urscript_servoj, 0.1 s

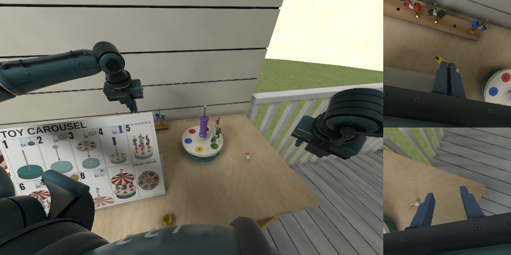R joints 108 46 -103 121 -110 90 101, 475 -211 202, 47 -24 -85, -45 -89 0, 46. L joints 124 74 -115 111 83 -87 -112, 455 402 222, 29 19 -94, 53 -85 0, 4. Torso joints 382. Base. Head 20 40. Camera 109 29 500, 72 26 -64, 34 -94 0
servoj([1.8887, 0.8087, -1.7907, 2.1095, -1.9278, 1.5762, 1.7646]) # right
rq_move(149) # right
servoj([2.1692, 1.2892, -2.0011, 1.9399, 1.4433, -1.5185, -1.9588]) # left
rq_move(247) # left
set_torso([0.382])
set_base([0.000, 0.000, 0.0000])
set_head([0.3495, 0.6969])

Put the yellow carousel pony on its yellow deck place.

servoj([1.8886, 0.8097, -1.7908, 2.1098, -1.9281, 1.5752, 1.7642]) # right
servoj([2.1314, 1.1696, -1.9600, 1.9930, 1.4789, -1.5180, -1.8284]) # left
rq_move(255) # left
set_base([0.000, 0.000, 0.0004])
